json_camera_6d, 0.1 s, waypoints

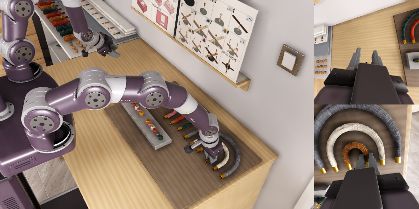R 217 214 1174, 18 64 74, 54 57 -62, 15. L -202 -259 1427, 49 20 85, 30 88 -38, 36. Base. Camera 973, 0 -74 -67
{"right": {"position": [0.217, 0.214, 1.174], "rotation": [0.823, -0.514, 0.243, 0.538, 0.567, -0.624], "gripper": 0.015}, "left": {"position": [-0.202, -0.259, 1.427], "rotation": [0.819, -0.437, -0.372, 0.297, 0.877, -0.378], "gripper": 0.036}, "base": [0.000, 0.000, 0.000]}

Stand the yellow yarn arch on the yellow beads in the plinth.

{"right": {"position": [0.210, 0.185, 1.156], "rotation": [0.822, -0.512, 0.248, 0.541, 0.567, -0.621], "gripper": 0.000}, "left": {"position": [-0.177, -0.233, 1.409], "rotation": [0.838, -0.392, -0.380, 0.186, 0.859, -0.476], "gripper": 0.036}, "base": [0.000, -0.001, 0.000]}
